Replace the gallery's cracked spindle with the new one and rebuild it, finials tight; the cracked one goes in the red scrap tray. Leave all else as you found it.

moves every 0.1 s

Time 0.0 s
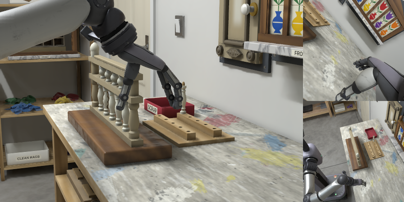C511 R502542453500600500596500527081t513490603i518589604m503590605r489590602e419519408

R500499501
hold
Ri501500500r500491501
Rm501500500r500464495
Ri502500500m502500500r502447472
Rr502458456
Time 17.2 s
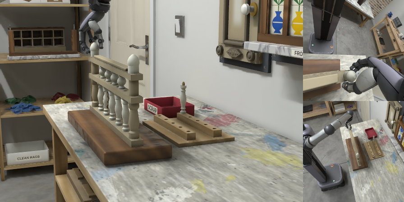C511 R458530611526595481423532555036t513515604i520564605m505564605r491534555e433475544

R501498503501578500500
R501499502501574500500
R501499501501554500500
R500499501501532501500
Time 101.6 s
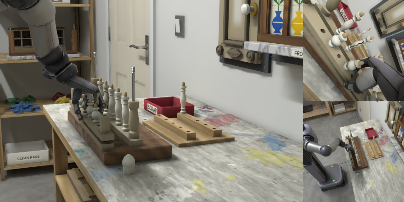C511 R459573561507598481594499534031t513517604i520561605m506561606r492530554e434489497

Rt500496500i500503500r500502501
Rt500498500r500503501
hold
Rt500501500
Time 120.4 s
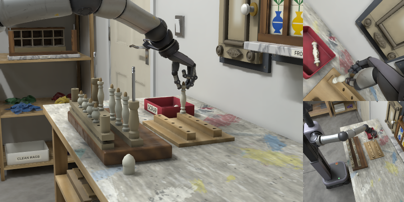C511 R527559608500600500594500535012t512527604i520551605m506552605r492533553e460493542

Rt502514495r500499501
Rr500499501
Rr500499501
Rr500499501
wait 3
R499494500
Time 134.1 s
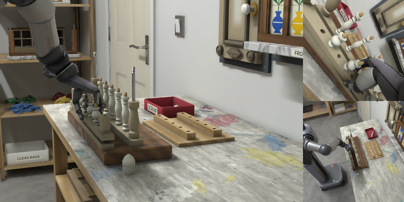C511 R459573561506598482594500533025t513521604i520558605m506558605r492529557e433487498

R499488500
R497475498
R494464496500499500500
R493453496500498500500
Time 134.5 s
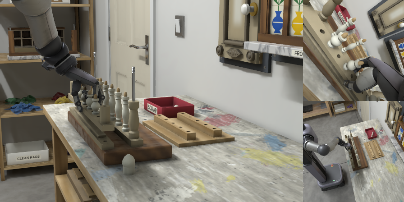C511 R459567561506598482594500534025t513521604i520558605m506558605r492529557e431484496

R494446496
R496442498
R498439500e479483483
R498438501
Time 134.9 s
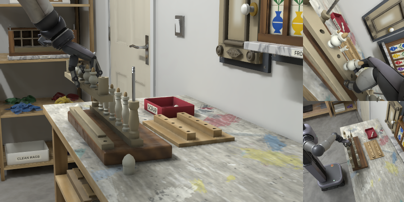C511 R458550559507598483594500535025t513521604i520558605m506558605r492529557e424477489

R500437502
R506440503
R515445507
R530461512
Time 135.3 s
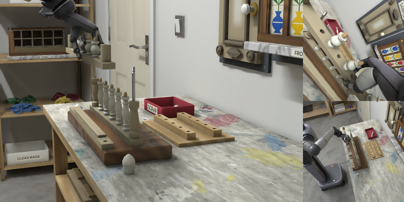C511 R460529560507598482594500535025t513521604i520558605m506558605r492529557e419472487

R542477517
R545493518e516496525
R539503515
R525508510
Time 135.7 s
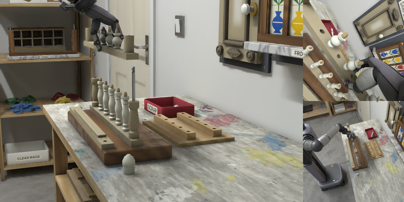C511 R472526565506598482594501535025t513521604i520558605m506558605r492529557e423469494

R512509505
R503507502
hold
R499501501
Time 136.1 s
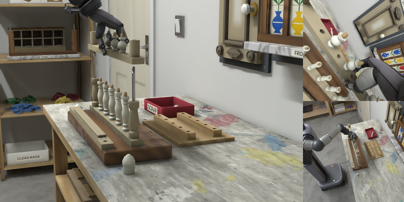C511 R476529566507598482594500535025t513521604i520558605m506558605r492529557e425470496

hold
hold
hold
R498501501
R498503501500501499500
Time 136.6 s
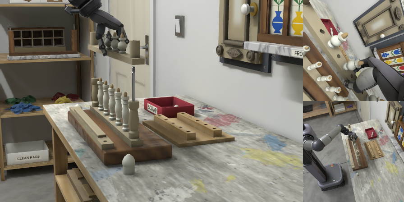C511 R476529566507598482594500535025t513521604i520558605m506558605r492529557e425470496

hold
hold
hold
hold
R499501500
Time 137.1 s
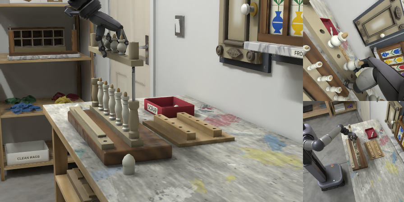C511 R476530566507598482594499534025t513521604i520558605m506558605r492529557e425470496

R499502500500501501500
R499504500
R499504500
R498504501
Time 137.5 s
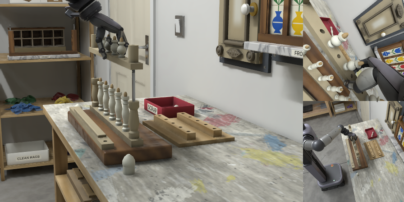C511 R476532566506598482594500534025t513521604i520558605m506558605r492529557e425471496

R498504501
hold
hold
hold
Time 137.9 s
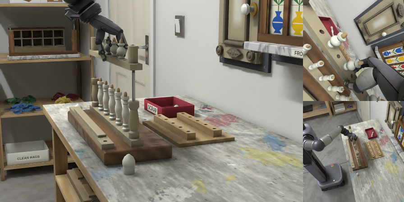C511 R475533566506598482594500533025t513521604i520558605m506558605r492529557e425471496

hold
R499501501
R500504501500499500500
R500505501
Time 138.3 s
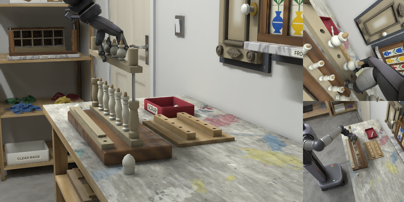C511 R475534566506598482594500534025t513521604i520558605m506558605r492529557e425471496

R499505501
R499504501
R499504501
hold
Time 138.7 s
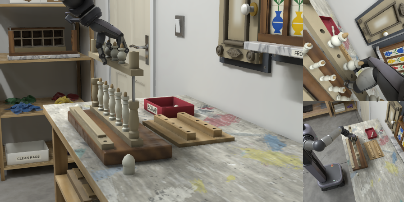C511 R476535566506598483594500534025t513521604i520558605m506558605r492529557e426472497

hold
hold
hold
R498503500
R498508500500500499500
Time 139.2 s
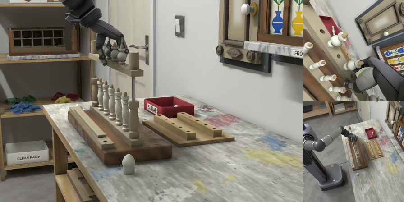C511 R476536566506598483594500534025t513521604i520558605m506558605r492529557e426472497

R498514500
R499519501
R499523501
R499526501e508511504
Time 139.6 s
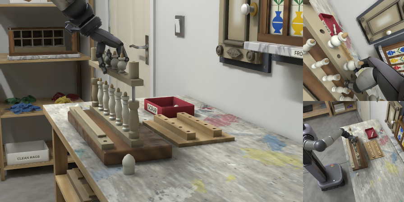C511 R476541566507598483594499534025t513521604i520558605m506558605r492529557e427473497

R498524501e508512504
R498520501
R498514501
R499511501
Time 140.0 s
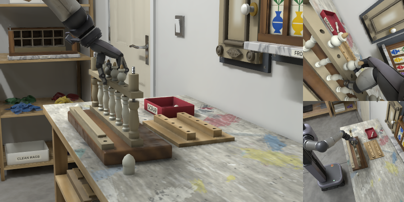C511 R475549566507598483594500534025t513521604i520558605m506558605r492529557e429476498

R499509501
R499508501
hold
hold
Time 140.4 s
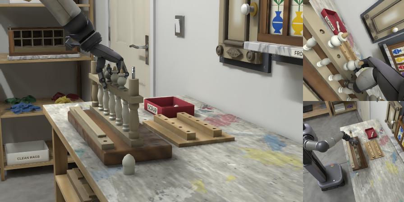C511 R475552566507598483594499534025t513521604i520558605m506558605r492529557e430477499

R499500500
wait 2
Rt501511497i499495498m500494498r500499501
Rt500499500i500499500m500499500r500500501
Rt500499500i500501500m500501500r500500499
Rt500498500i500503500m500503500r500501499
Rt500497500i500504500m500504500
Rt500495500i500505500m500505500r500501500
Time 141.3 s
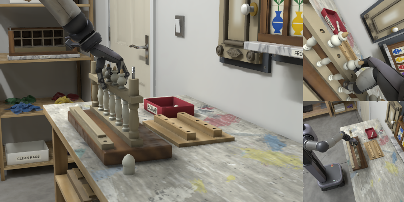C511 R475552566507598483594499534032t513517604i520562605m506562605r492529556e430478499

Rr500503500
Rm499502500r500503500
Rr500503499
hold
R499490501
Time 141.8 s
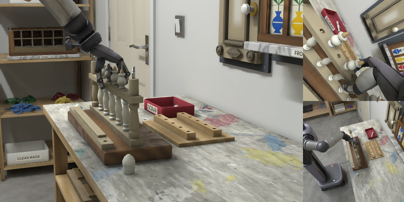C511 R475552566507598483594499534038t513514604i520565605m505565605r492533555e430478499

R499475501
R499460501
R499451501r500501500
R489453497502500501500
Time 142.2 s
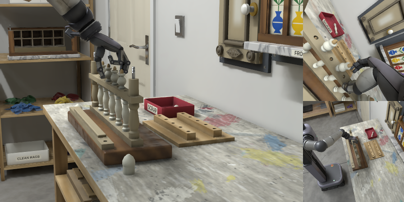C511 R475542566507598483594499534038t513513604i520565605m505565605r492533555e428474497

R473462491506501503500e480498471
R456479484511501504500
R446495479514501505500
R450518481513501505500
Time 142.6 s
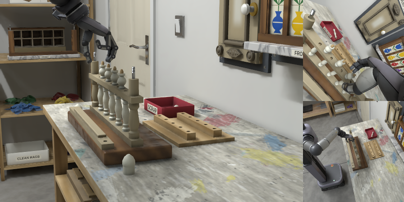C511 R465534562503600492594499533039t513513604i520565605m505565605r492534555e421475486

R466540489509500503500
R483558497
R495568501
R501570504e521519512
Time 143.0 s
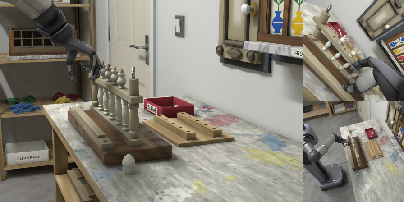C511 R457549559501600500594499533039t513513604i520565605m505565605r492534555e420483480

R504567506500500501500e525519520
R504553507
R503533506
R501515504
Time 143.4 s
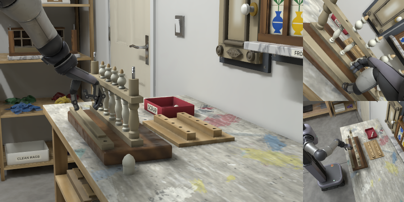C511 R458567561500600500594500533039t513513604i520565605m505565605r492534555e427488486

hold
hold
hold
hold
hold
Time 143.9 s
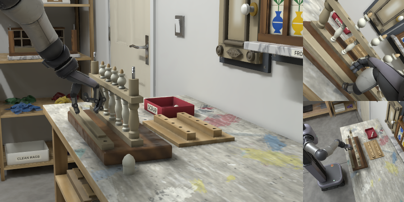C511 R458568561500600500594500533039t513513604i520565605m505565605r492534555e427489487

hold
R500499501
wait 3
R501509500
R503518500
R503525500
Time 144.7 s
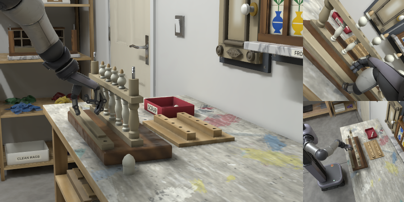C511 R459570561500600500594500533039t513513604i520565605m505565605r492534555e428489487

R502525500
R500518500
hold
hold
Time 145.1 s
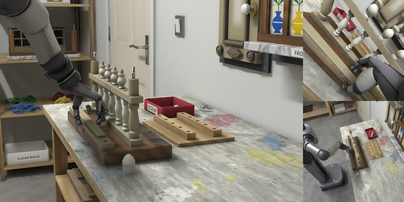C511 R460577561500600500594500533039t513513604i520565605m505565605r492534555e430492489

hold
hold
R499500501t500504500i500497500m500496500
R499501501t500505500i500496500m500495500
Rm500495500
